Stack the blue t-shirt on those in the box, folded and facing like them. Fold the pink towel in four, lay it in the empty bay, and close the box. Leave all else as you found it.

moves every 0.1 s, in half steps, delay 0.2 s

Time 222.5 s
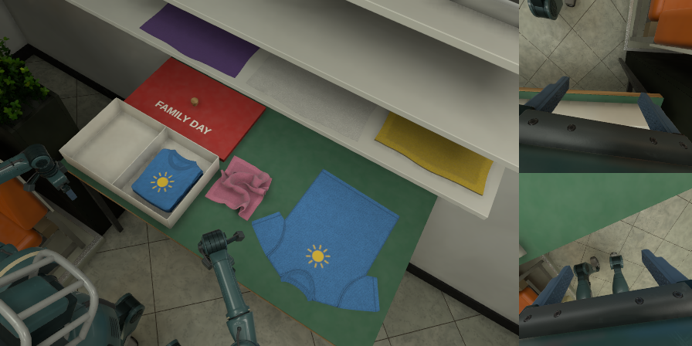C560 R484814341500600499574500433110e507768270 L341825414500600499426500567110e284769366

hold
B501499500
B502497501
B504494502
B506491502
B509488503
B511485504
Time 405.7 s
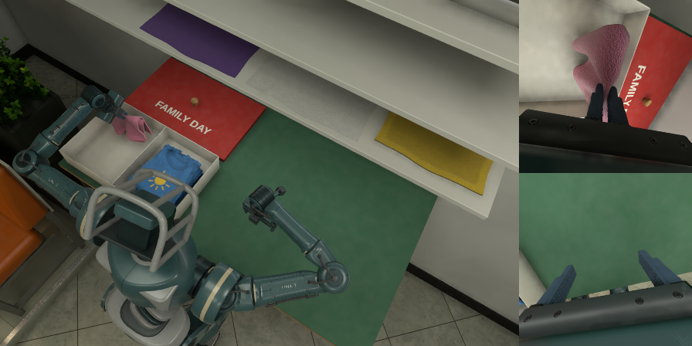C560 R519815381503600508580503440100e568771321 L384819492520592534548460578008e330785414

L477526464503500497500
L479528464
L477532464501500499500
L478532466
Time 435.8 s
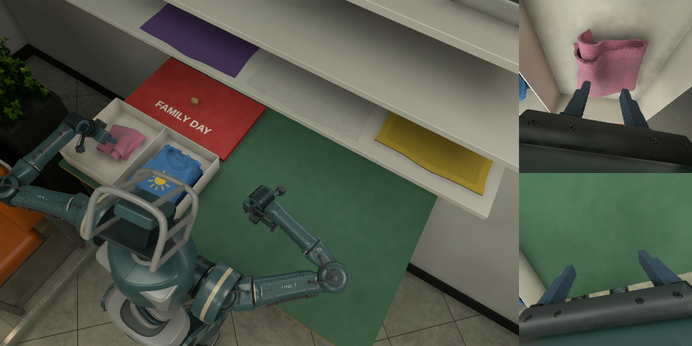C560 R519815381503600508580503440100e568771321 L370830475521592533422495562047e320786392

L492500500498532513500
L492500500498532513500
L490500498498532513503e504504510
L492500497498532513500
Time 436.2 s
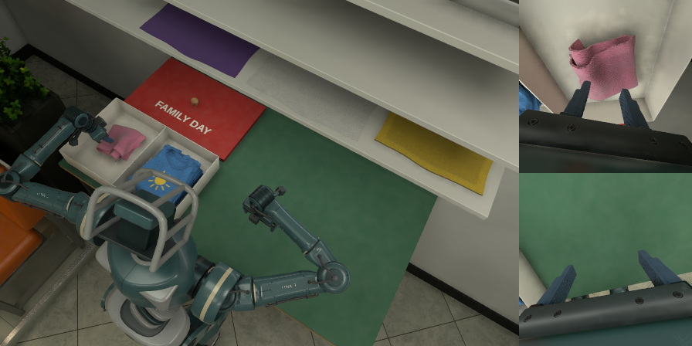C560 R519815381503600508580503440100e568771321 L369829475518594527440489579047e321785395

L492500497498532513500
L492502497498532513500
L490500498498532513500
L490500498498530513500
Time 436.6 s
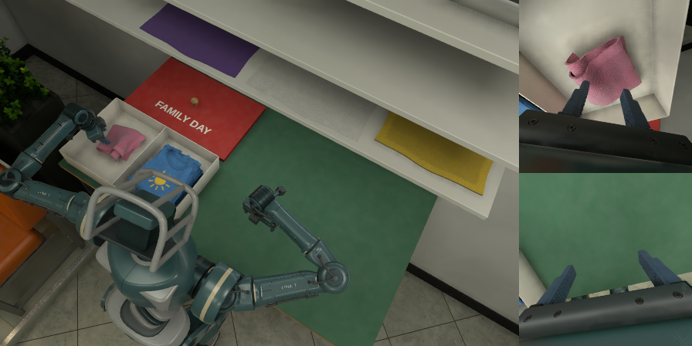C560 R519815381503600508580503440100e568771321 L367829474515596521462486591050e322785397

L493500498498530513503
L494502497497532511500
L494502497498534510500
L493504498497532508500
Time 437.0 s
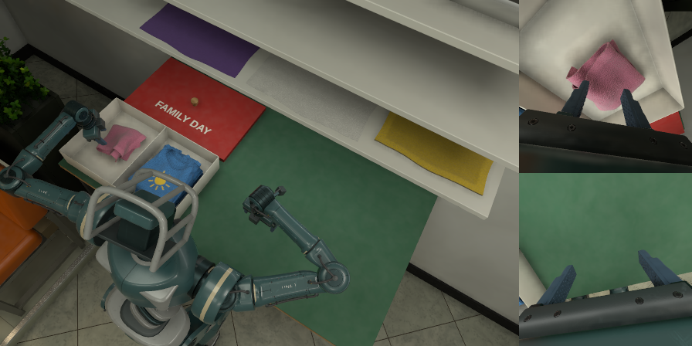C560 R519815381503600508580503440100e568771321 L365829474511598517485485598053e323784399

L493506498497532508500
L494510497498534507500
L494512497498534507500
L494516497498532507500
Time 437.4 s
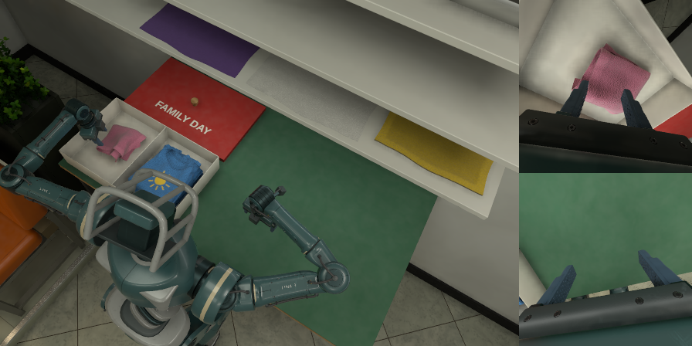C560 R519815381503600508580503440100e568771321 L363830473508599513511487598053e323784401

L496520499497534508500
L496522499496534507500
Re500500500 L497524497497532506500e503506506
L499530499499522504500
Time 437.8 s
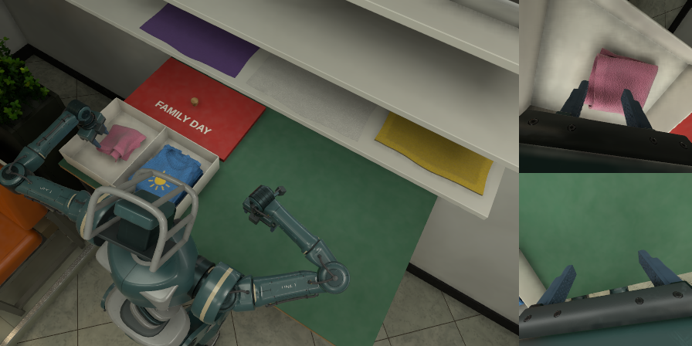C560 R519815381503600508580503440100e568771321 L362833473506599509536489593053e324783402

L500534500500510503500
L500530500
L500522500500502500500
hold
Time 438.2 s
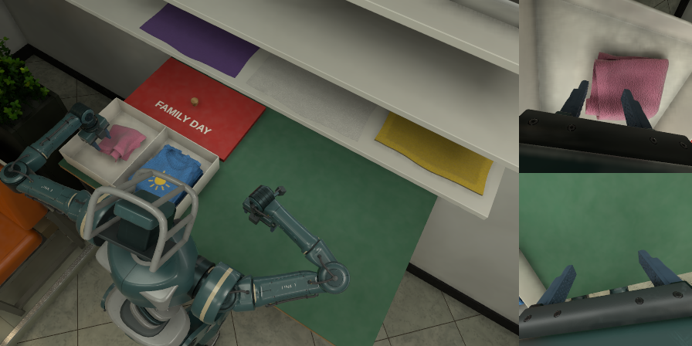C560 R519815381503600508580503440100e568771321 L362840472504600507551492585053e324784403

L500504500
hold
hold
L499512499
L499522499
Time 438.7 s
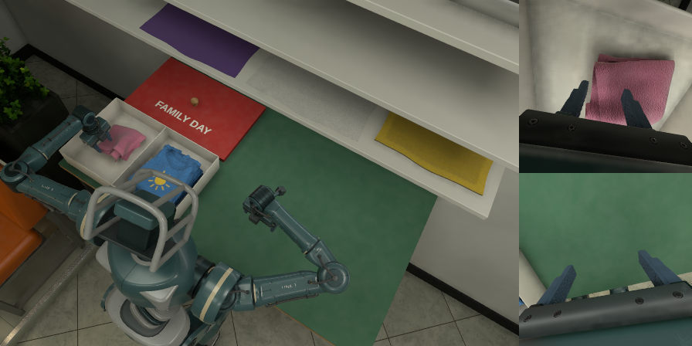C560 R519815381503600508580503440100e568771321 L362843472504600507552492585053e324784403

L499528499
L500526500
L500522500
L500516500
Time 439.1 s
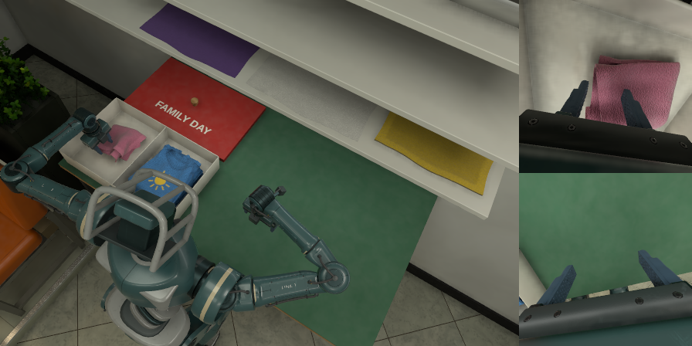C560 R519815381503600508580503440100e568771321 L362846472504600507552492585053e324784403

L500512500
L500508500
hold
hold
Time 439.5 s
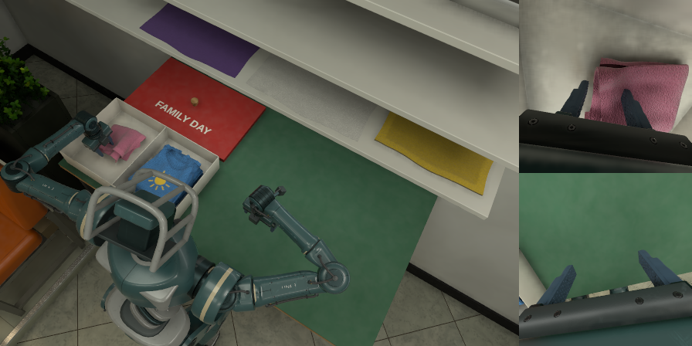C560 R519815381503600508580503440100e568771321 L362850472504600507552492585053e324784403

hold
L500504500500500500493
L501504501
L503502503499500501490
L504502504
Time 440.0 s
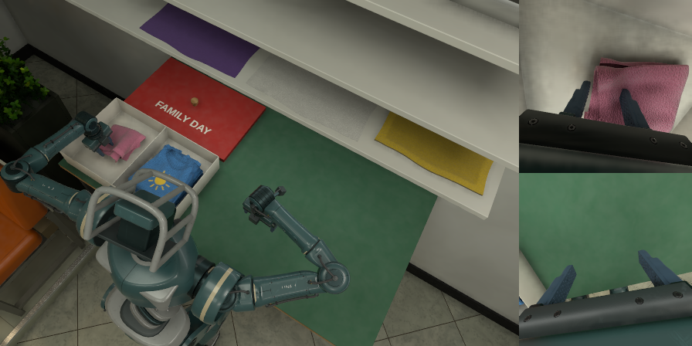C560 R519815381503600508580503440100e568771321 L362850472504600507552492585046e324784403

L503502506500498500490
L503502506
L503502506500500500492
L503502506
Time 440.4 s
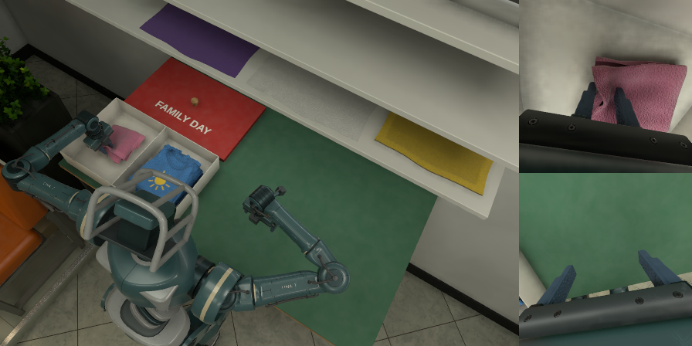C560 R519815381503600508580503440100e568771321 L362851473504600507552492585029e325784405

L503502506500500500492
L504502507
L504502504500500500494
L504502504
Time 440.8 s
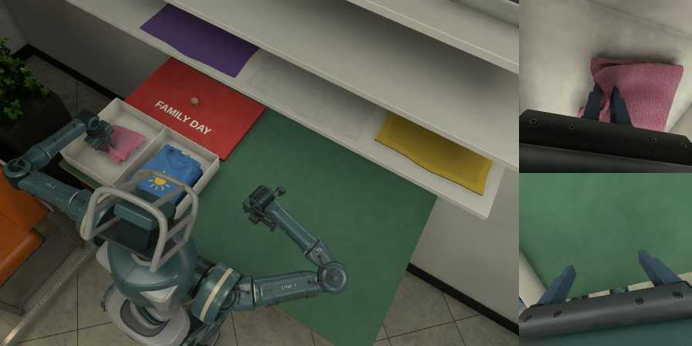C560 R519815381503600508580503440100e568771321 L363851475504600507552492585014e325784406

L503504506500500500495
L504504507500500500495
L504504507
hold
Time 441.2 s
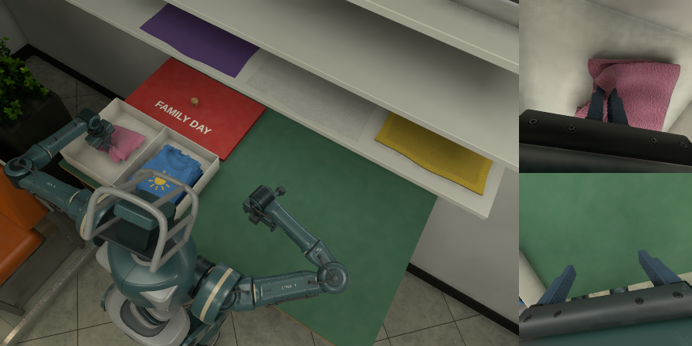C560 R519815381503600508580503440100e568771321 L364850475504600507552492585008e326784407

hold
hold
L503496503
L503484503499500501500
L504470504
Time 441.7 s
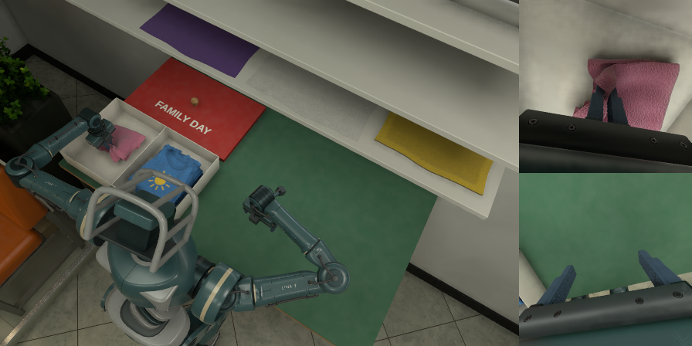C560 R519815381503600508580503440100e568771321 L364850476504600507552492585008e326784408

L505458509
L507454510497500500500
L505456511496500501500
L508458514497500503500
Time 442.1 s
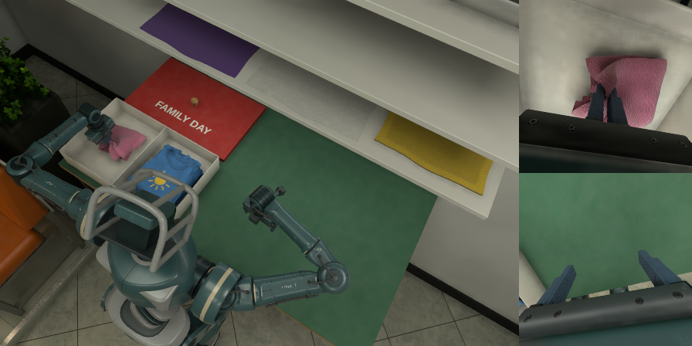C560 R519815381503600508580503440100e568771321 L365843477503600506552493585007e327784409

L510458516497500503500
L510460519496500504500
L511460523494500503500
L512464524494500503500
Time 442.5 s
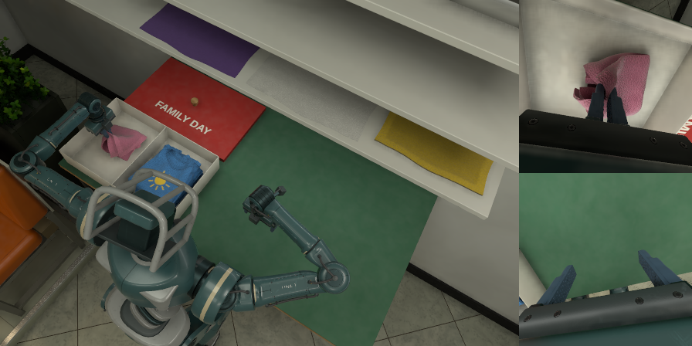C560 R519815381503600508580503440100e568771321 L367834480501600503552497585007e329784413

L514466526494500503500
L515468527496500504500
L516470529494500506500
L519474531493500504500
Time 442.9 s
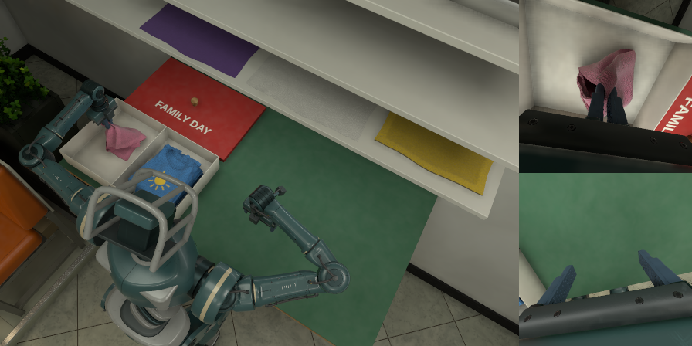C560 R519815381503600508580503440100e568771321 L369826486500600499552501585007e334783420

L521478533493500504500e542486540
L519486534493500504500e545486540
L521492536491500505500e550486541
L521498536491500505500
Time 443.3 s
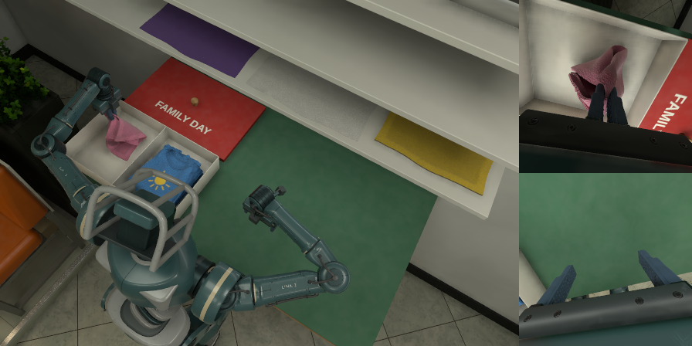C560 R519814381503600508580503440100e568770321 L373821493497600494552507585007e342781429

L522498537493500507500
L519500531493500507500
L518500527493500504500
L511500520494500503500
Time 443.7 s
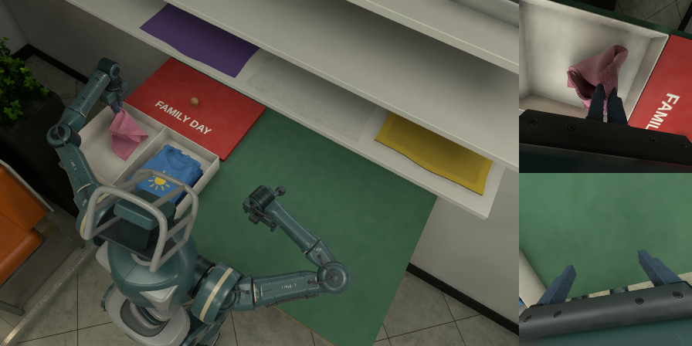C560 R519815381503600508580503440100e568771321 L378820501492599488551514585007e353779438

L507500513497500503500
L503500506
hold
L500500500
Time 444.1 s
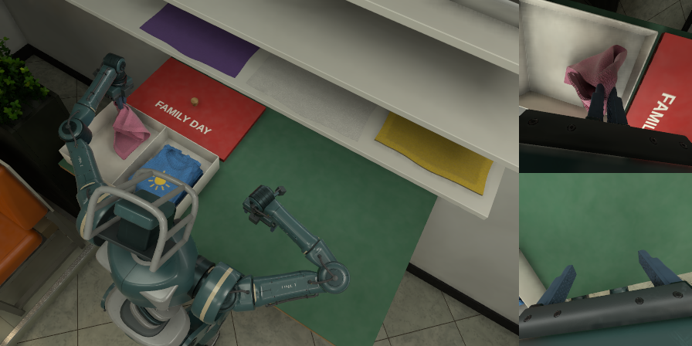C560 R519815381503600508580503440100e568771321 L380820505491598485551518584007e362778442

hold
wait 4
L500500500499500501500
hold
hold
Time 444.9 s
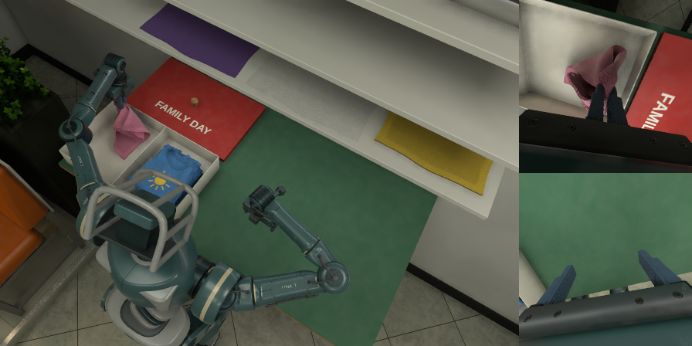C560 R519815381503600508580503440100e568771321 L380820505491598485551518584007e362778443

hold
L504494496501500501500
L511490492506500503500
L519486485510500504500
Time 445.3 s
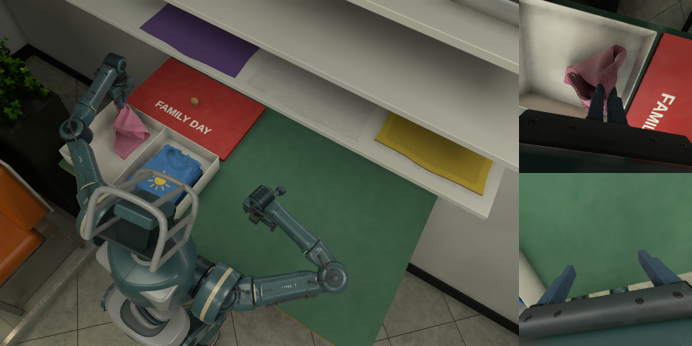C560 R519815381503600508580503440100e568771321 L380820505490598485551518584007e363778443

L524482482511500506500
L526480481510500507500
L527482479511500509500
L527486479513500507500
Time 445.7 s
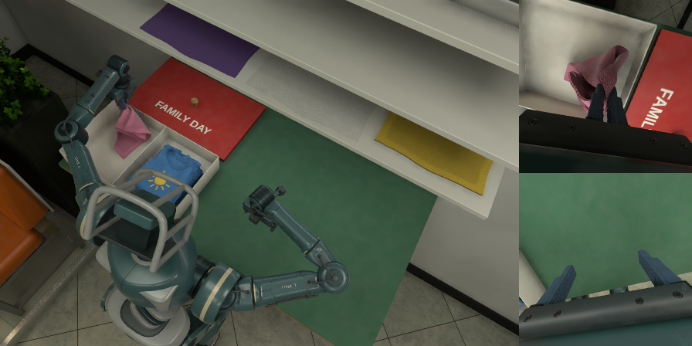C560 R519815381503600508580503440100e568771321 L384818502487599491551514585007e359778441

L527488479513502507500
L526488478513502507500
L527490476514502509500
L527490476514502509500
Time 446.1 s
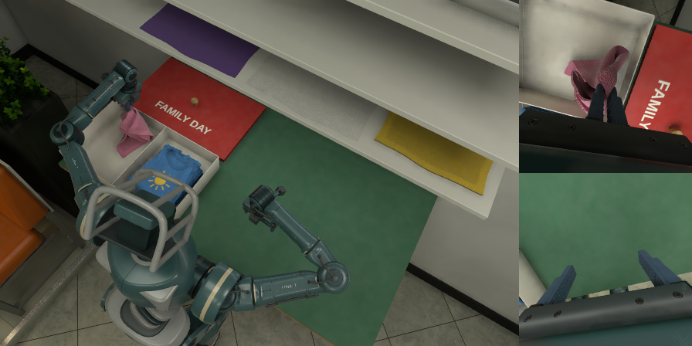C560 R519815381503600508580503440100e568771321 L390814498481598500551509586007e356777439

L526490478514502509500
L523492481511502509500
L520496483510500507500
L516498488507500504500
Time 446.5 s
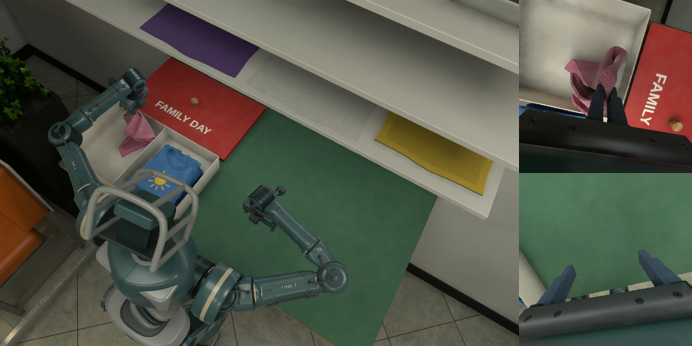C560 R519815381503600508580503440100e568771321 L395812493475596511552504586007e355777438

L510498490506500503500
hold
hold
hold
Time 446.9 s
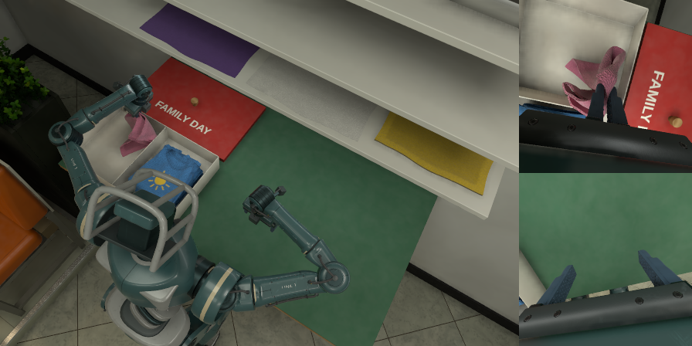C560 R519815381503600508580503440100e568771321 L398812490470594516552501586007e355777439

hold
hold
hold
hold
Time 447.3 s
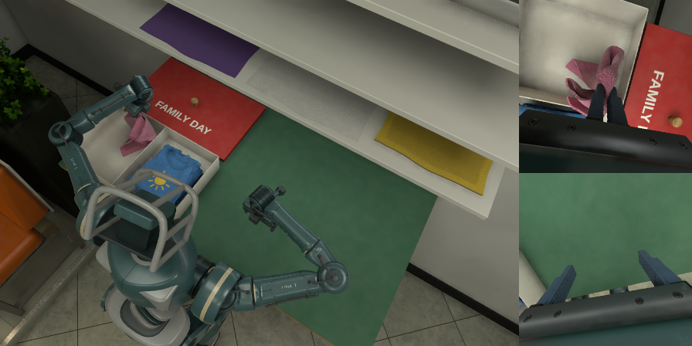C560 R519815381503600508580503440100e568771321 L399812490470594517552501586007e355777439

hold
hold
hold
hold
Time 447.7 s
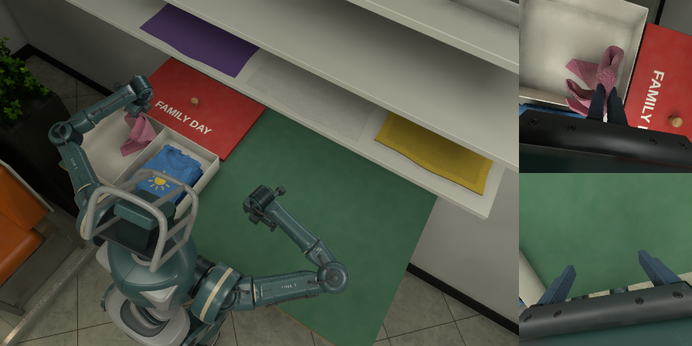C560 R519815381503600508580503440100e568771321 L399812490470594517552501586007e355777439

L500500500503500500500
hold
hold
hold
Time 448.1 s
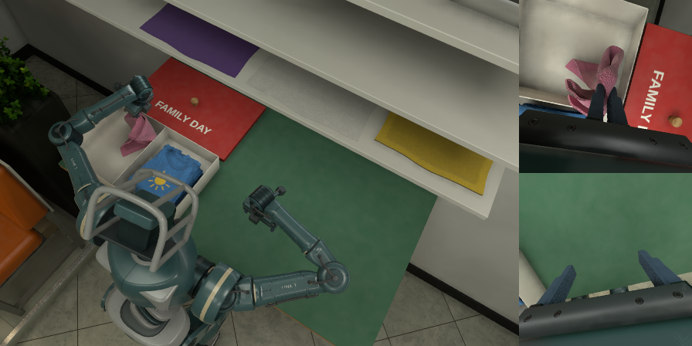C560 R519815381503600508580503440100e568771321 L399812490470594517552501586007e355777439

L500490500503502497500
L499478499509502495500e485492490
L494466497514502492500e475490483
L489462497519502490500
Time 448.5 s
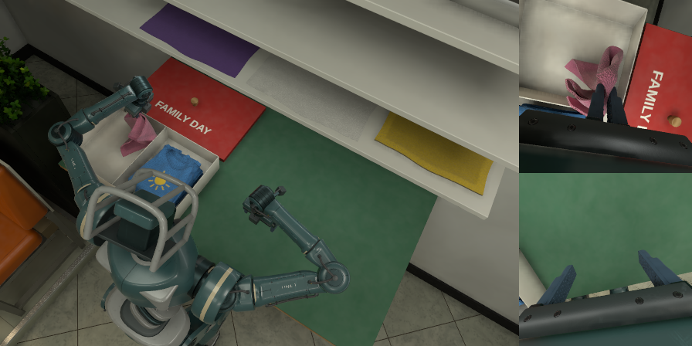C560 R519815381503600508580503440100e568771321 L399811490471594518552500585007e355777438

L486460494520504489500
L483460494519502488500
L478462491519498488500
L475464488519494488500
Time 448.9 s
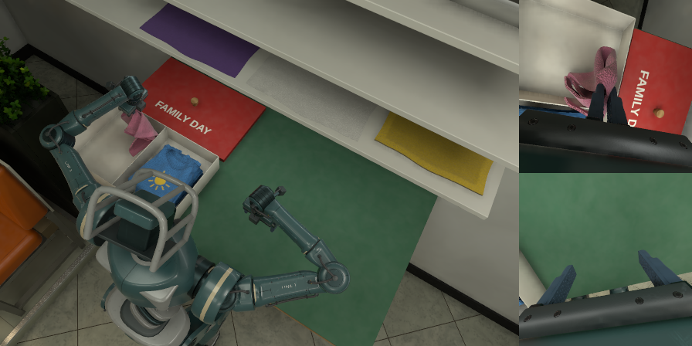C560 R519815381502600508580503440100e568771321 L397803489478593530553486583007e349776434

L469466485516492488500
L464468482514490486500
L458472479514490486500
L455478477516490488500
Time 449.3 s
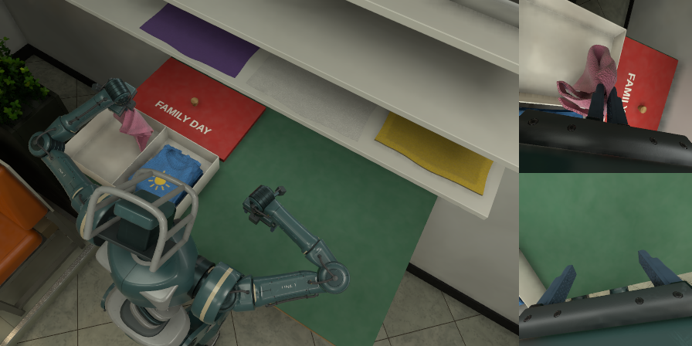C560 R519815381503600508580503440100e568771321 L391796486484590541549470582007e342777428

L454486475512486489500
L454492472506484489500
L451496469502482490500
L450498468500480492500
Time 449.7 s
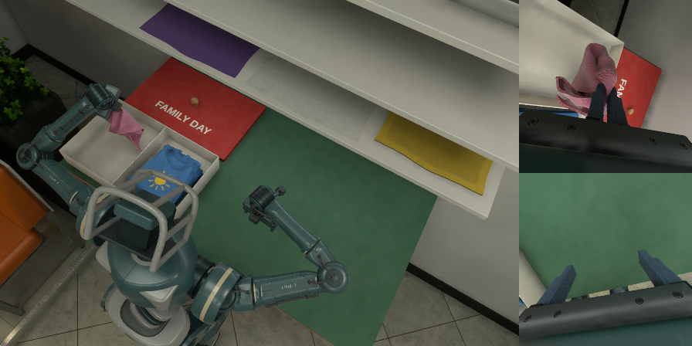C560 R519815381503600508580503440100e568771321 L382791481489586549538458582007e333780419

L451498467500480492500
L453498465497480491500
L453498465497482491500
L453498465500482492500
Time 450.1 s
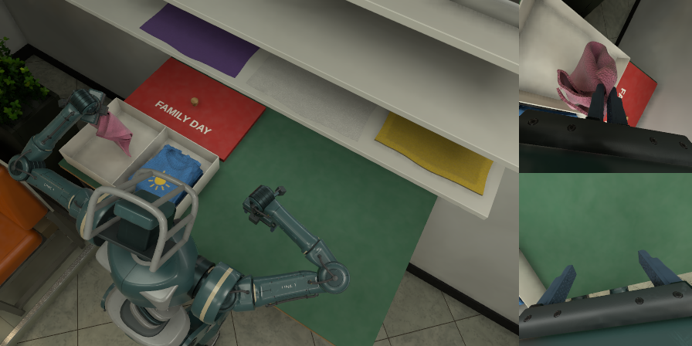C560 R519815381502600508580503440100e568771321 L371790474488587549524455586007e328784411

L451500464500482492500
L454500464499482493500
L461500468499484493500e485500459
L467500474497488494500e485494459
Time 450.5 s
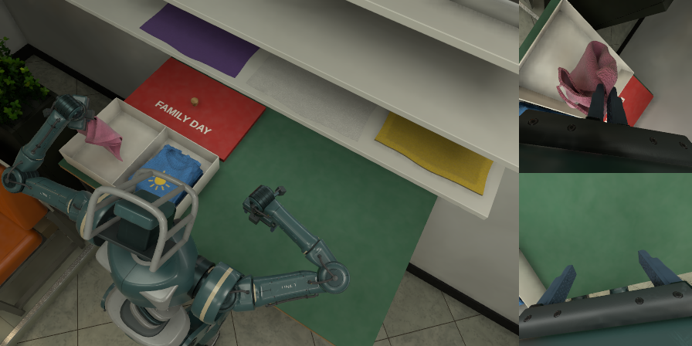C560 R519815381503600508580503440100e568771321 L361790467487588547509454588007e324787402

L475500480499492496500e491498470
L483500488500494497500e495496480
L492500494499496499500
hold
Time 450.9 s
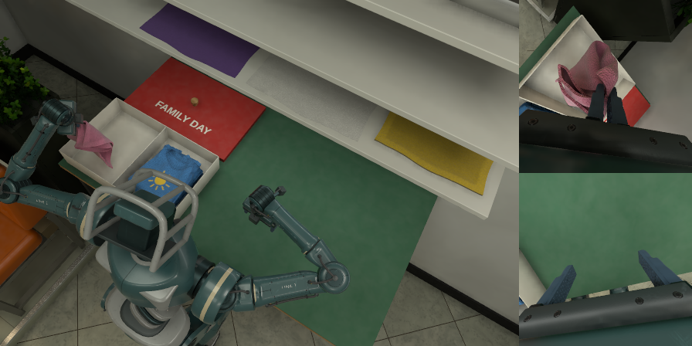C560 R519815381503600508580503440100e568771321 L354790461487589545500455589007e321788394

L500500500500498500500
hold
hold
hold
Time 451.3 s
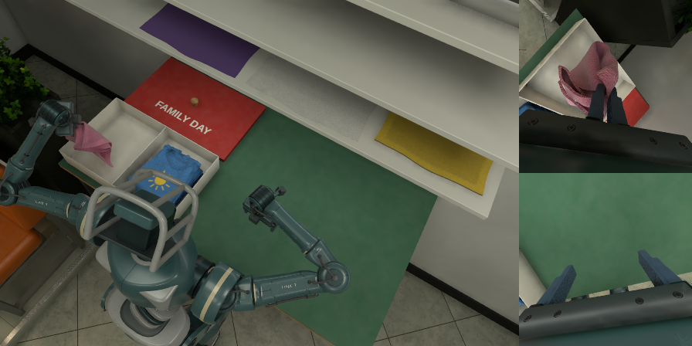C560 R519815381503600508580503440100e568771321 L353790460487589544498455589007e320787392

hold
hold
hold
L503502497500504500500
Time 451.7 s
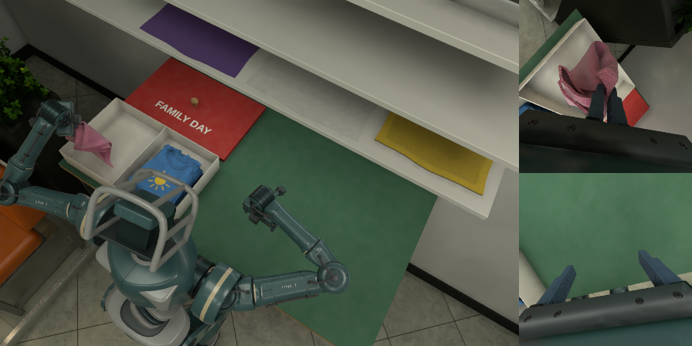C560 R519815381503600508580503440100e568771321 L353790460486589544498455589007e320787392

L507504496499510499500e496496487
L510510493497516497500e495494480
L513514493497520497500e493490473
L513518496497522500500e492486469
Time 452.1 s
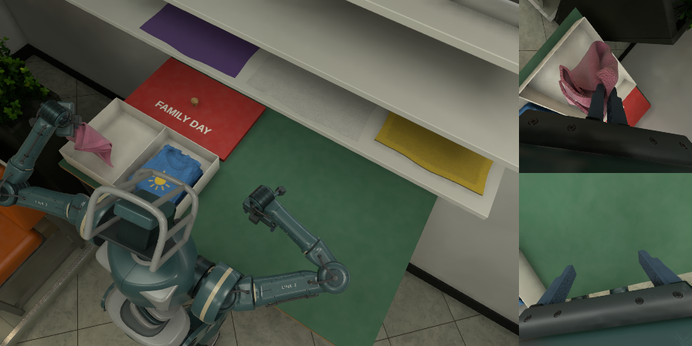C560 R519815381503600508580503440100e568770321 L354790460488589544501456590007e320787391

L511520497497522500500e496496479
L510524499496522499500e499504487
L510524504493522498500e497502491
L511528509489520500500e501498507
